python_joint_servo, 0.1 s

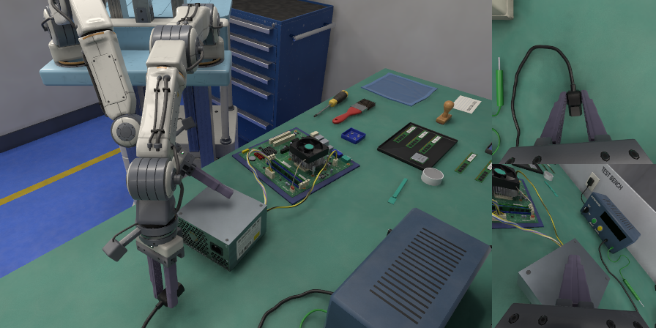R joints -34 60 90 115 40 2, 725 280 966, 19 83 -53, 90 6 42, 0. L joints -1 76 43 0 48 145, 933 175 893, 22 -1 -98, -56 -82 -12, 27. Torso joints 797. Camera 1315 335 1491, -80 -2 -60, -2 100 -1
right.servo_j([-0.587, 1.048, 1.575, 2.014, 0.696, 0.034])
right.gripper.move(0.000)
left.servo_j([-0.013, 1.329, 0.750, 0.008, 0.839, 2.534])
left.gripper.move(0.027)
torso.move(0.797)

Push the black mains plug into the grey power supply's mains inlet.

left.servo_j([-0.002, 1.311, 0.777, 0.026, 0.839, 2.505])
left.gripper.move(0.017)
